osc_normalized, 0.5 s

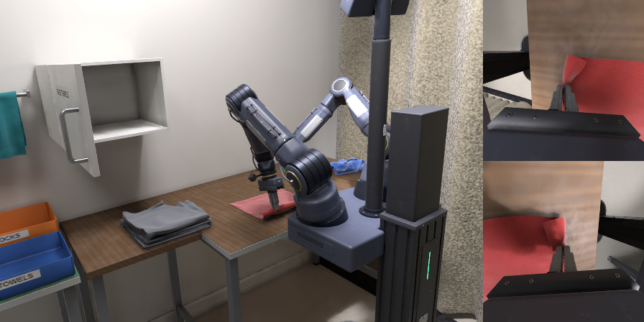R 383 -86 48, -28 -1 -96, -96 -2 28, 4. L 381 74 49, -28 0 -96, 96 1 -28, 5. Base. Camera -707 957 665, 80 -53 -28, -57 -82 -6

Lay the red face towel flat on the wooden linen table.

[0.024, 0.003, 0.025, 0.004, 0.460, 0.006, 0.90, 0.017, -0.002, 0.023, 0.000, 0.453, 0.004, 0.89, 0.000, 0.000, 0.000]
